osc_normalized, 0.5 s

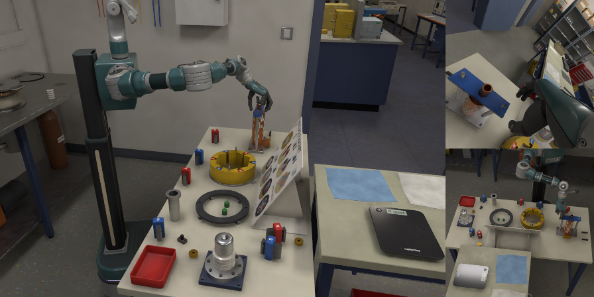R 655 -89 1037, -1 -4 -100, 96 -27 0, 52, tips 15 13 124, 24 80 126, 6 80 126, -10 41 62, -22 40 58. Base. Camera 265 -1552 1601, 13 88 -46, 99 -15 0

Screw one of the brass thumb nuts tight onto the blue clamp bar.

[-0.115, -0.530, -0.290, -0.067, 0.027, 0.176, -0.09, 0.000, 0.000, 0.000, 0.000, 0.000, 0.000, 0.000, 0.000, 0.000, 0.000, 0.000, 0.010, -0.002, 0.000, 0.004, 0.000, 0.000, 0.000]
